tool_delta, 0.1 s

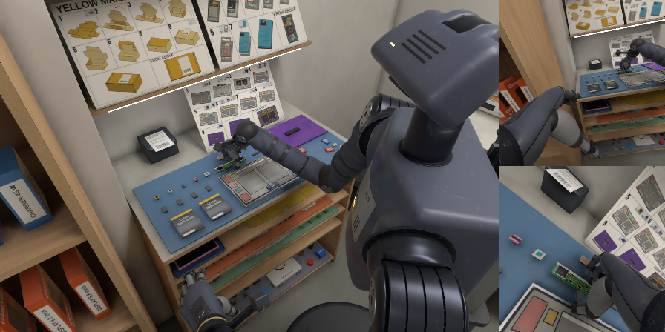R -97 804 934, 2 100 -3, -57 4 82, 18, tips 17 24 106, 17 70 107, 6 44 75, -10 40 66, -21 39 59. L -93 672 354, 16 83 53, 71 28 -64, 96, tips 15 12 123, 21 -106 124, 4 -106 125, -13 -107 122, -28 -104 102. Camera 817, -2 66 75, 100 4 0

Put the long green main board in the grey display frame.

R500500501500500500497t501504500i501496500m500500500r500500499l500500499 L500500500500500500500
